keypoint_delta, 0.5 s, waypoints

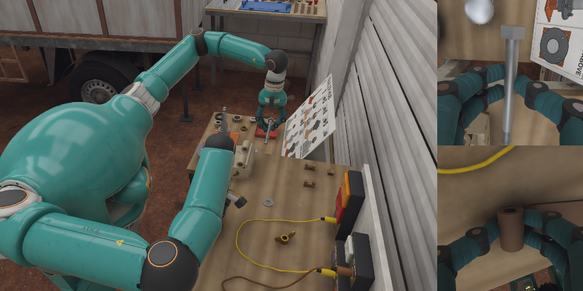R -7 672 543, -5 100 -8, -57 -9 -82, 19, tips 0 -17 144, 12 19 146, -12 19 146. L 178 619 918, 1 100 -1, 97 -1 -24, 5, tips 0 11 145, 12 -11 146, -12 -11 146. Base. Camera 692, 0 61 79, 100 0 0

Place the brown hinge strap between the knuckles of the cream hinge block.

R500500500492499488508501512t500520490i500483494m500483494 L447506527493501502504500500t500479489i500517492m500517492
